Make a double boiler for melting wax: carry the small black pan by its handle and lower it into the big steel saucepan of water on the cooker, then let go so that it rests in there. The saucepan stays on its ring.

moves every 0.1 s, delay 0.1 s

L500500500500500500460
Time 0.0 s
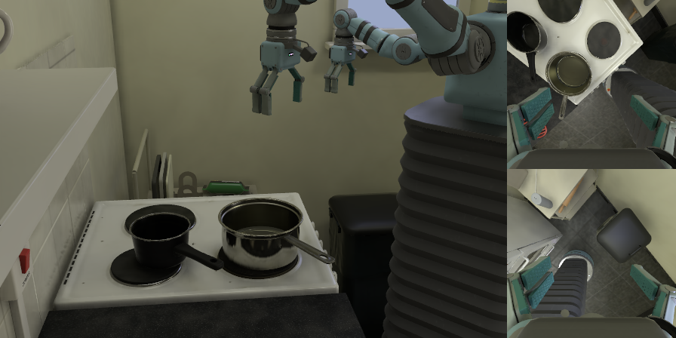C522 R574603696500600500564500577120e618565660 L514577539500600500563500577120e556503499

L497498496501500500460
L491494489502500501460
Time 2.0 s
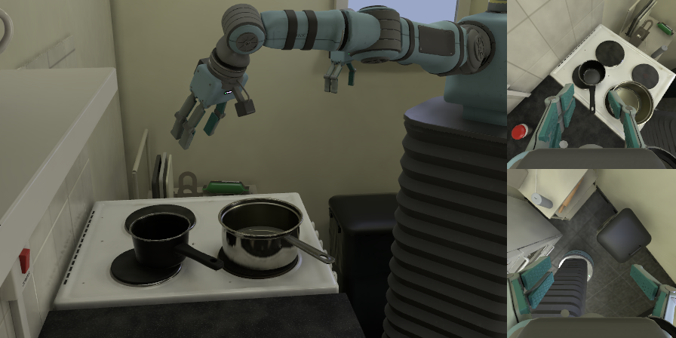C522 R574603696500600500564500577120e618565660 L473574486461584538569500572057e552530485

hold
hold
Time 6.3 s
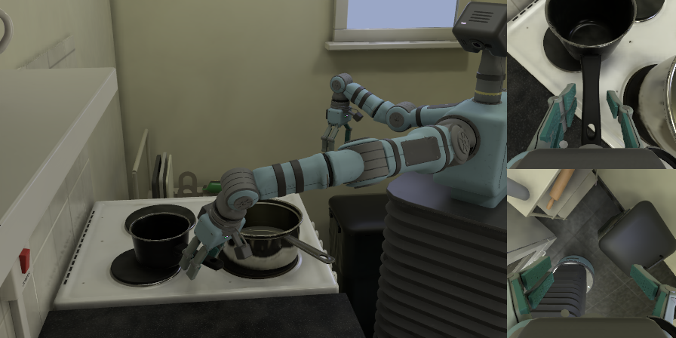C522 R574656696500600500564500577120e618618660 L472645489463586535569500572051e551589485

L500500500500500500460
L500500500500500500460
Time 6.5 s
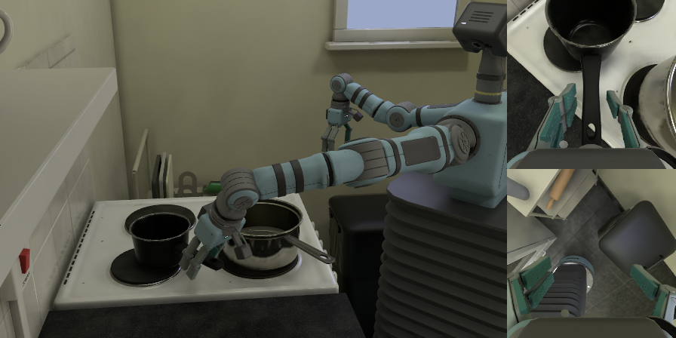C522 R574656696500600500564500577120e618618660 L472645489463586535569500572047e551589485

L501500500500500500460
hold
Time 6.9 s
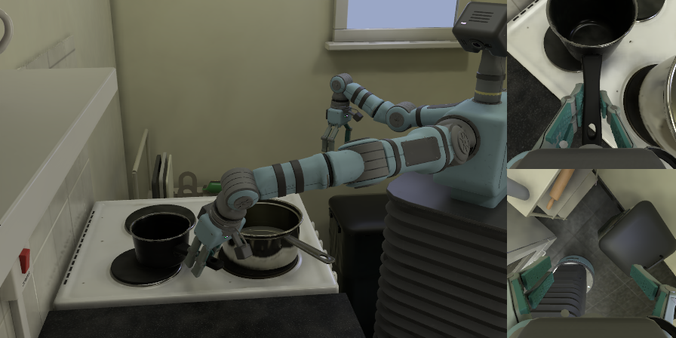C522 R574656696500600500564500577120e618618660 L472645489463586535569500572024e551589485

hold
L500493500
L501485500
L501472501
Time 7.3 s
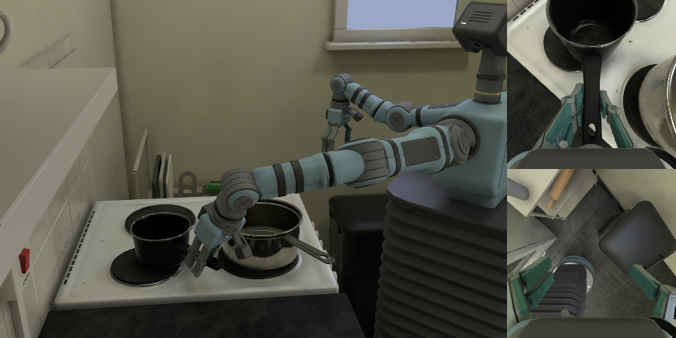C522 R574656696500600500564500577120e618618660 L472645489464586535569500572024e551589485

L503461501500501501500
L506454500500502501500
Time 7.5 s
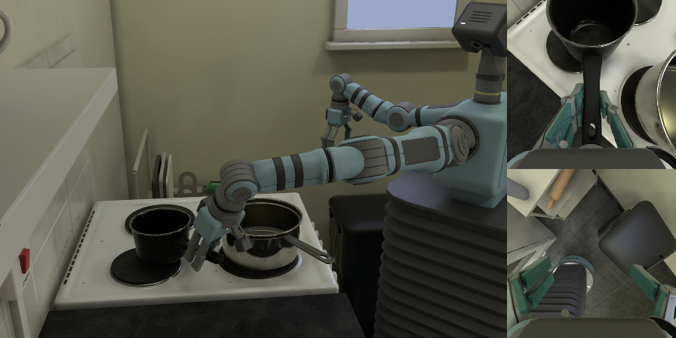C522 R574656696500600500564500577120e618618660 L472640489464587535569500572024e551587485

L509452499501503501500
L511461498501504500500
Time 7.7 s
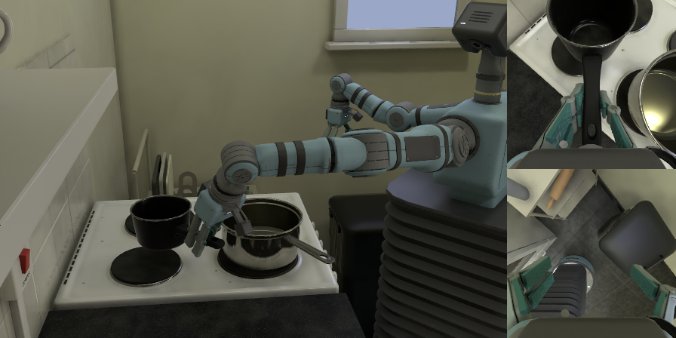C522 R574656696500600500564500577120e618618660 L473631489465587535570500571024e552583485

L510473498500504500500
L506486499
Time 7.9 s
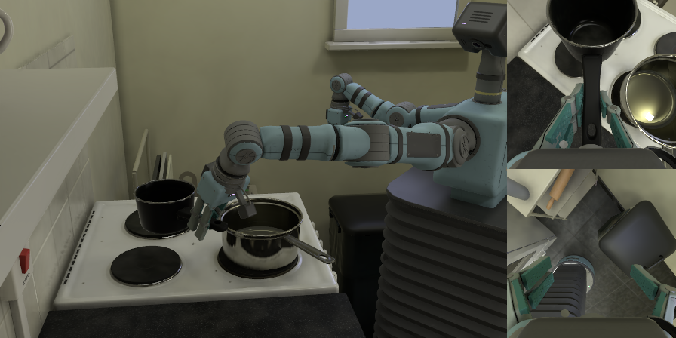C522 R574656696500600500564500577120e618618660 L475624488465587536572500570024e552580486

L502494500501501501500
hold
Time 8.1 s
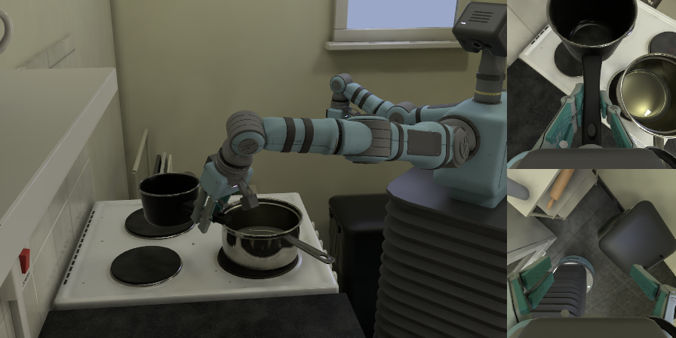C522 R574656696500600500564500577120e618618660 L477619488467587536573500568024e552578486

hold
L507492499500503501500
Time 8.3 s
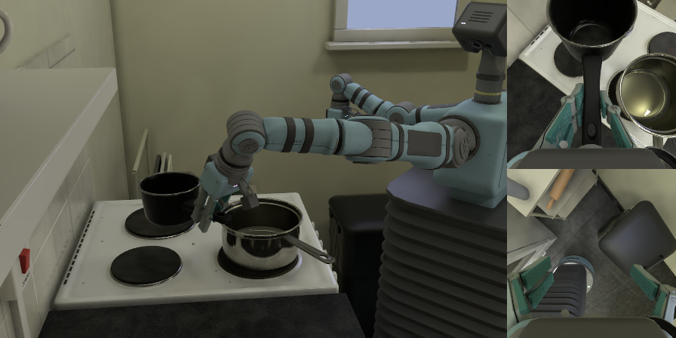C522 R574656696500600500564500577120e618618660 L477619488467587537574500568024e553578486

L515486498500507500500
L523482496500511500500
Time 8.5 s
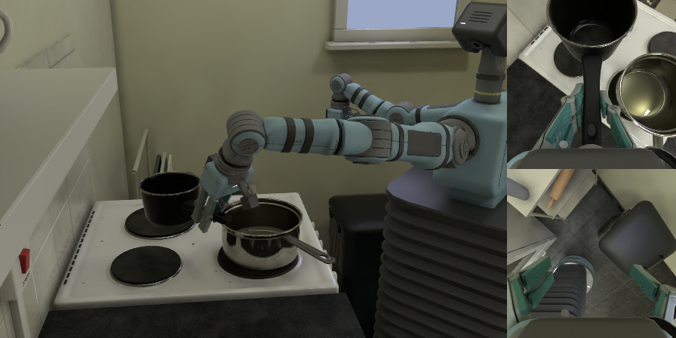C522 R574656696500600500564500577120e618618660 L477619488467587537574500567024e553578486

L527483495499514499500
L530485495497517499500
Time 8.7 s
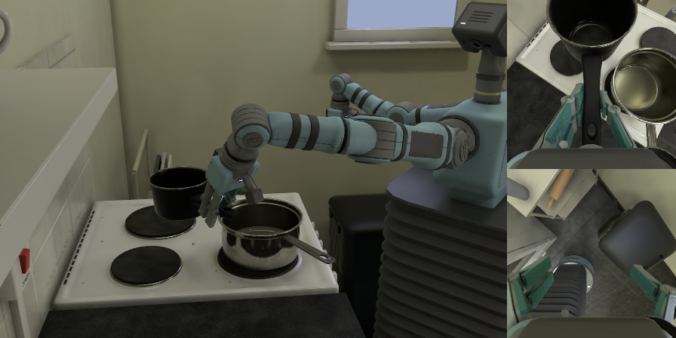C522 R574656696500600500564500577120e618618660 L482615487470587539580500561024e555577484

L529487495496518498500
L527489497496518498500
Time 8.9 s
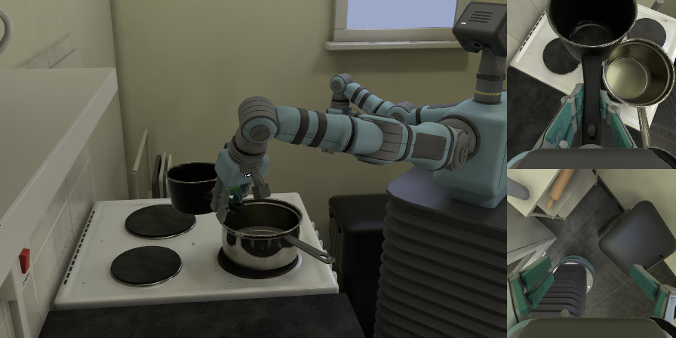C522 R574656696500600500564500577120e618618660 L488612486476589540586501550024e557577483

L524491498496519498500
L520493500495518498500
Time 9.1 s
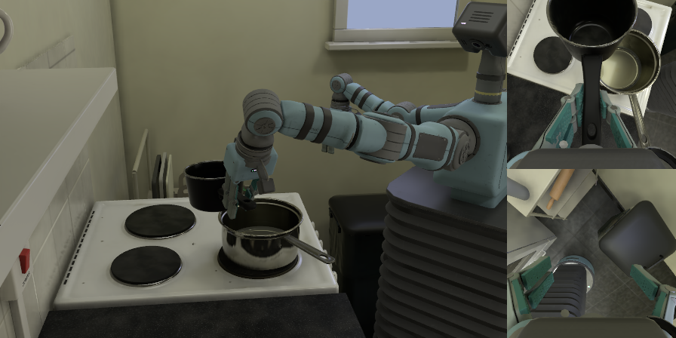C522 R574656696500600500564500577120e618618660 L493610485483590540592501538024e557576482

L515495501494517498500
L510497502493517499500
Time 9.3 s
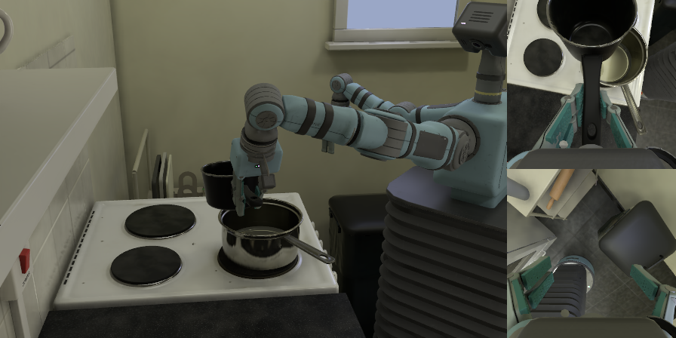C522 R574656696500600500564500577120e618618660 L498609485490592538597500525024e558574483

L506500502494516500500
L502505503494515500500
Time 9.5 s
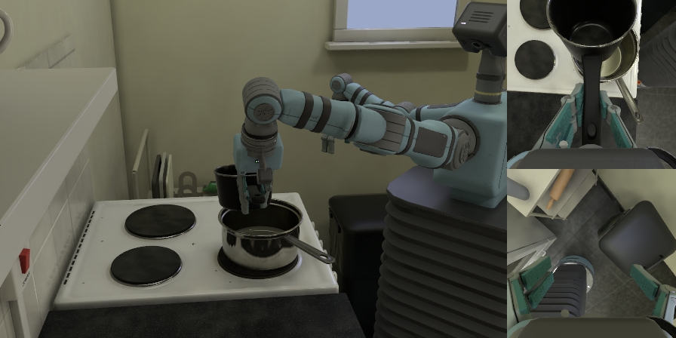C522 R574656696500600500564500577120e618618660 L500608485495594533599500513024e557572485

L500512504493514500500
L497521505494512501500
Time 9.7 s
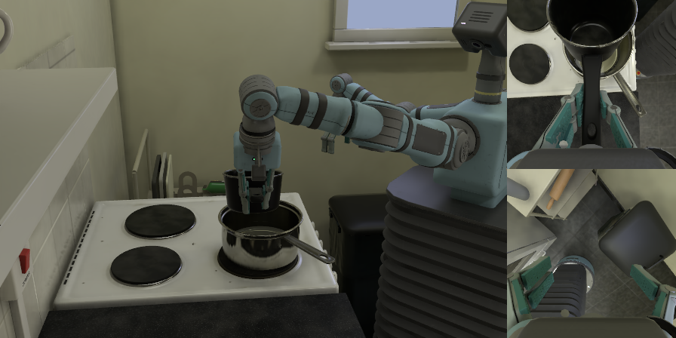C522 R574656696500600500564500577120e618618660 L500609486499596529600500501024e556571486

L496529505495510502500
L497531503497507501500
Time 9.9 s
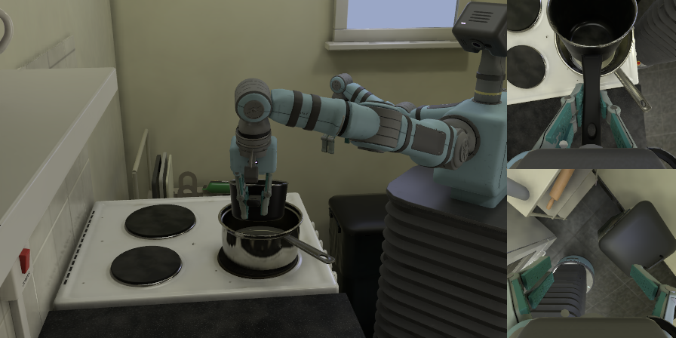C522 R574656696500600500564500577120e618618660 L500614487501597522600500492024e556573485

L498528502499504500500
L499522501501502500500
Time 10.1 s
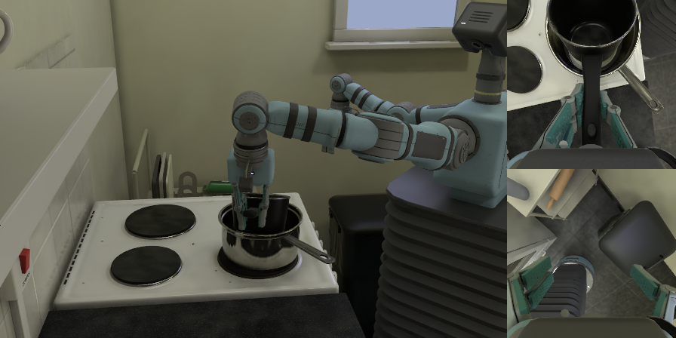C522 R574656696500600500564500577120e618618660 L499621487502598518599501487024e556577483

L500516501
L501510501
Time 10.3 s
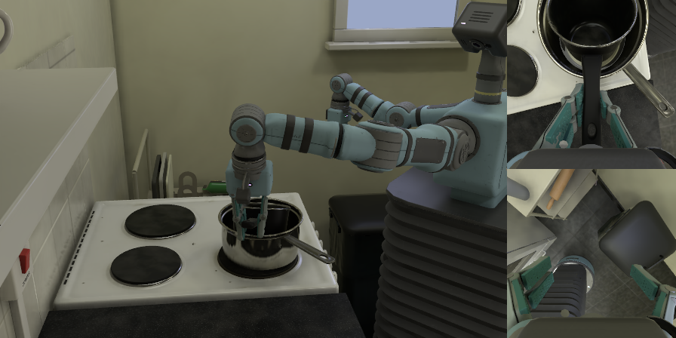C522 R574656696500600500564500577120e618618660 L498626488502598518599501485024e556581482

L502506501
hold
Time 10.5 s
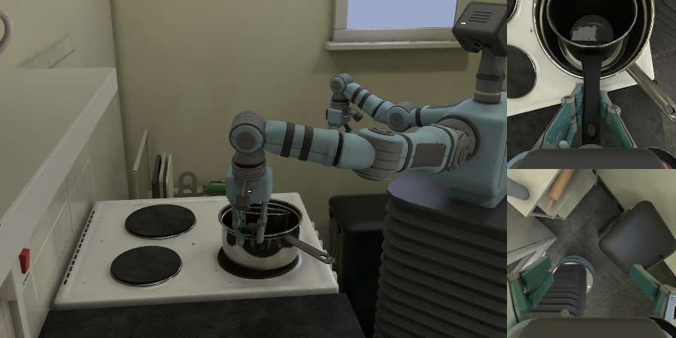C522 R574656696500600500564500577120e618618660 L498628488502598519599501485024e556584481

hold
hold
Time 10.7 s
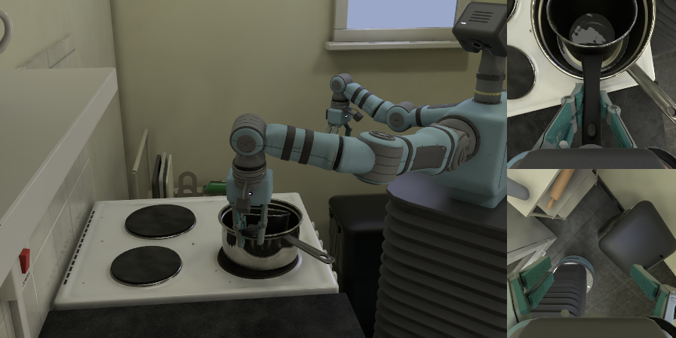C522 R574656696500600500564500577120e618618660 L498629488502598519599501485024e556585480

hold
L500501500499501500525
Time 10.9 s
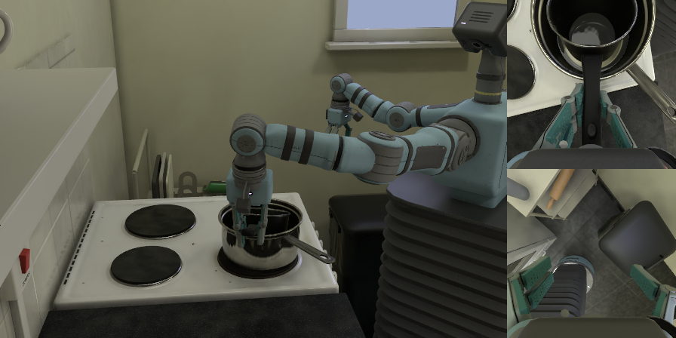C522 R574656696500600500564500577120e618618660 L498629488502598519599501485024e556585480

hold
hold
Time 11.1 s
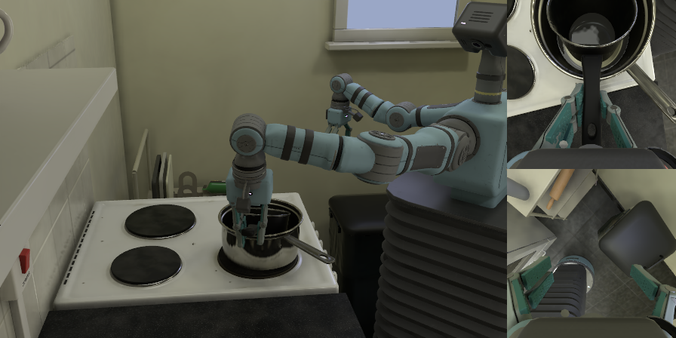C522 R574656696500600500564500577120e618618660 L498629488502598519599501484025e556585480

hold
L501498500499500500540
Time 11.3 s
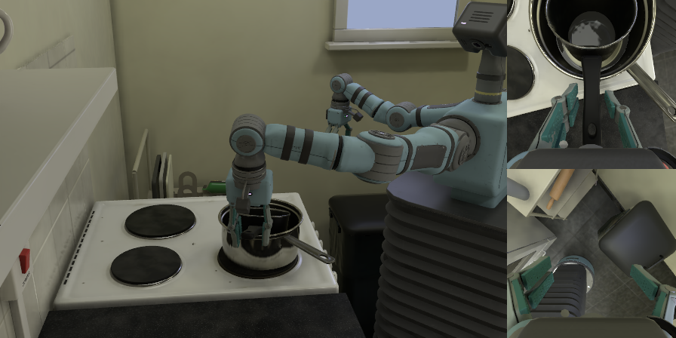C522 R574656696500600500564500577120e618618660 L498630488502598519599501484049e556585481

L501488502500500500540
L501477504500500500540
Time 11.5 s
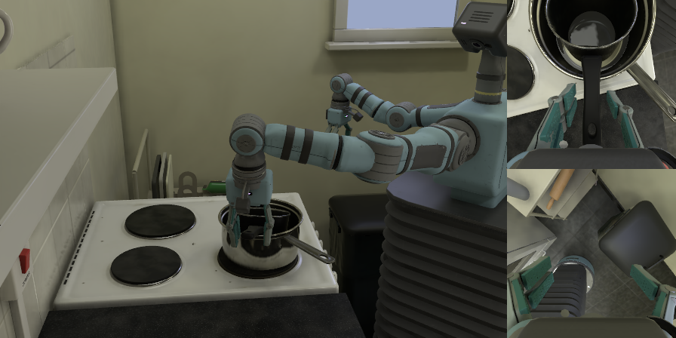C522 R574656696500600500564500577120e618618660 L498629488502598518599501484057e556585481

L502463506500500500540
L502453507500500500527
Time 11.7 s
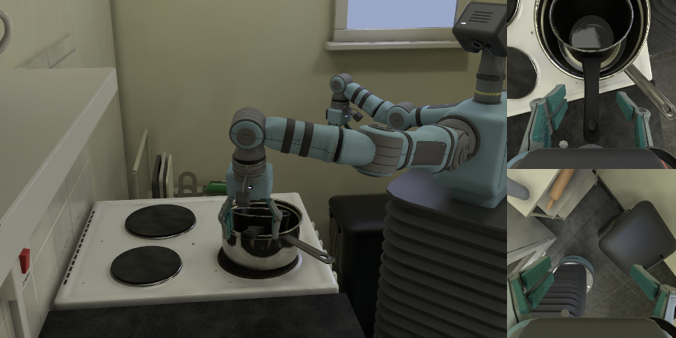C522 R574656696500600500564500577120e618618660 L498625488502598518599501484093e556580482

L501448508
L501450508
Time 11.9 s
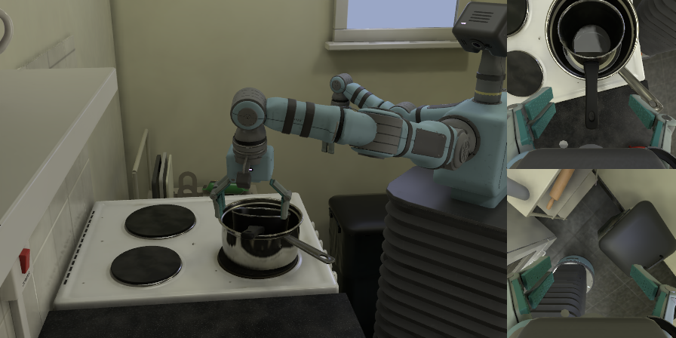C522 R574656696500600500564500577120e618618660 L499615490502598518599501484119e556572486

L501460507
L501472505
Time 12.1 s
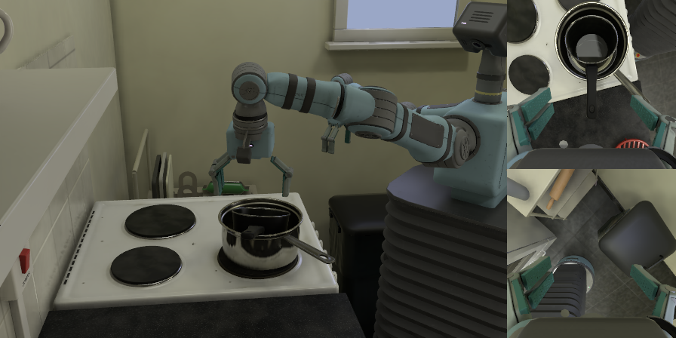C522 R574656696500600500564500577120e618618660 L499605491502598518599501484120e554565493

L500485503
hold
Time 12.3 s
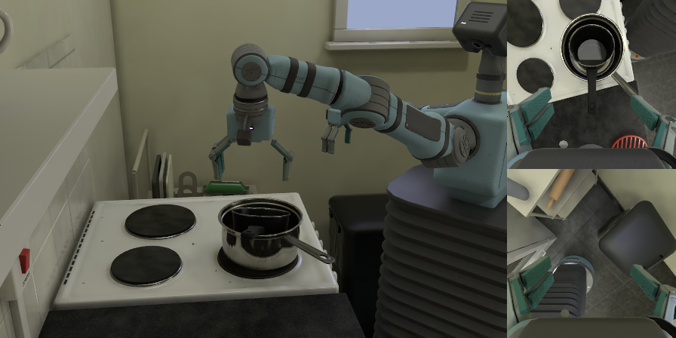C522 R574656696500600500564500577120e618618660 L499598493502598518599501484120e552563498

hold
hold
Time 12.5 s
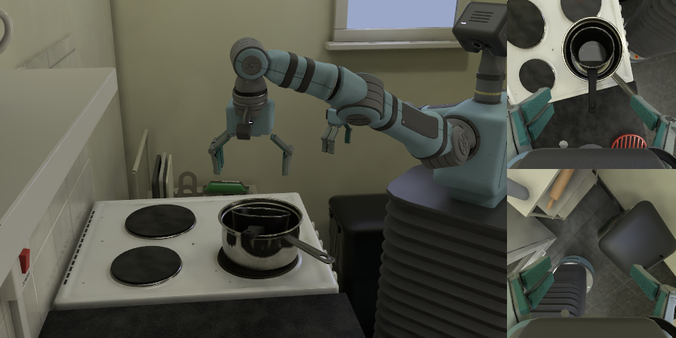C522 R574656696500600500564500577120e618618660 L499597493502598518599501484120e551563500

hold
hold
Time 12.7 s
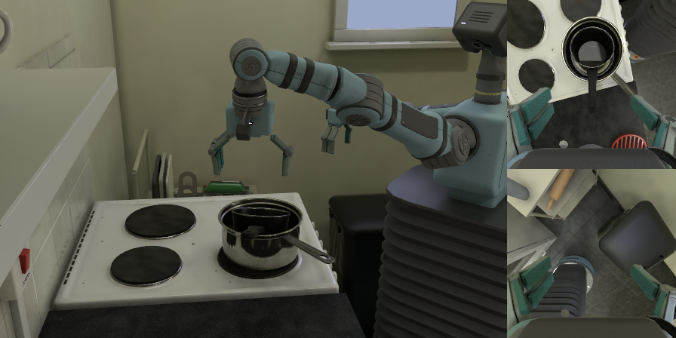C522 R574656696500600500564500577120e618618660 L499597493502598518599501484120e551563500

hold
L501500500
hold
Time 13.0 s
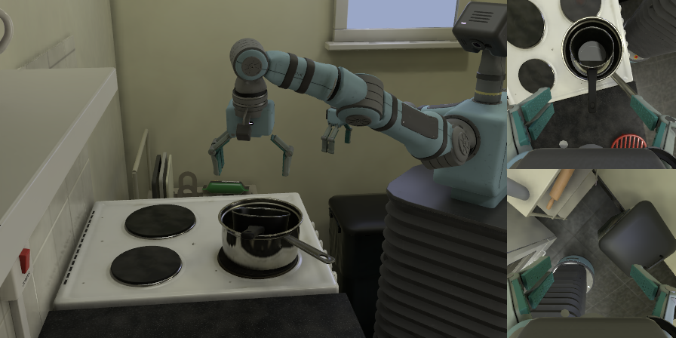C522 R574656696500600500564500577120e618618660 L499597493502598518599501484120e551563500

L501499499
hold
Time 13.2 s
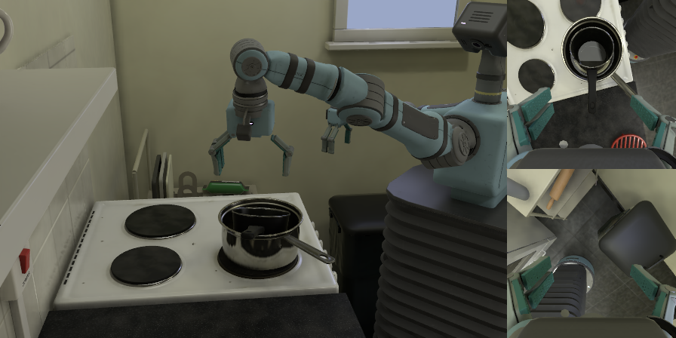C522 R574656696500600500564500577120e618618660 L499597493502598518599501484120e551563499

hold
hold
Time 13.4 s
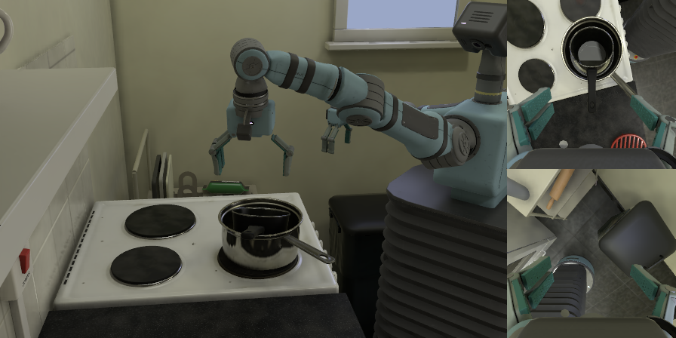C522 R574656696500600500564500577120e618618660 L499597493502598518599501484120e551563500

hold
hold
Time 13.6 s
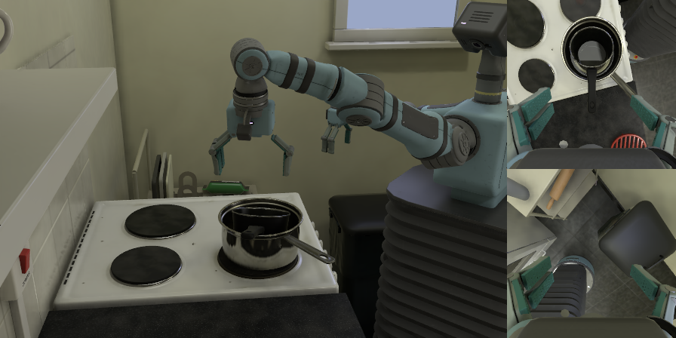C522 R574656696500600500564500577120e618618660 L499597493502598518599501484120e551563500

hold
hold
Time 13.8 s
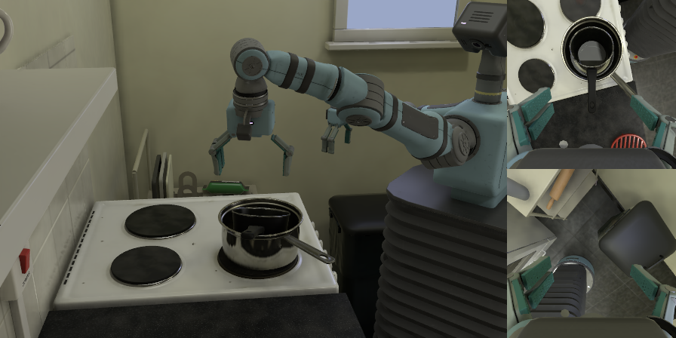C522 R574656696500600500564500577120e618618660 L499597493502598518599501484120e551563500

hold
hold
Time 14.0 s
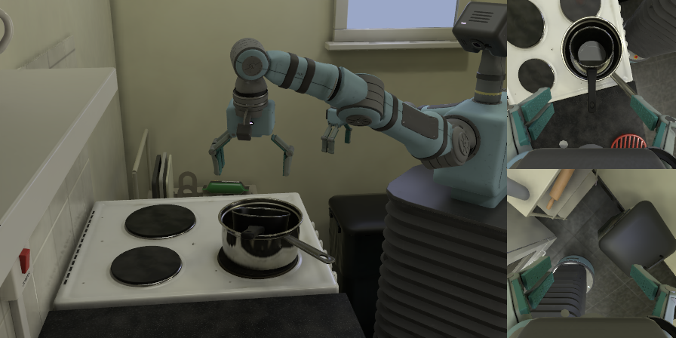C522 R574656696500600500564500577120e618618660 L499597493502598518599501484120e551563500

hold
hold
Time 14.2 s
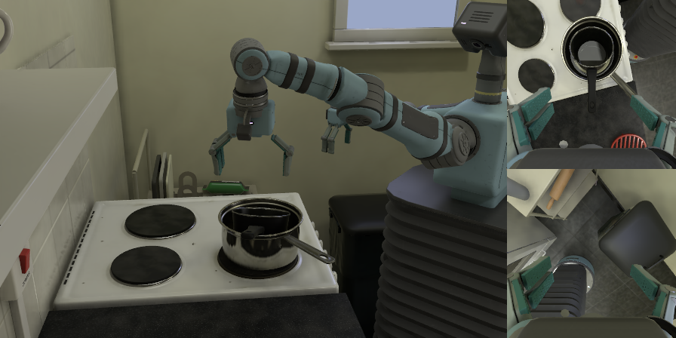C522 R574656696500600500564500577120e618618660 L499597493502598518599501484120e551563500

done
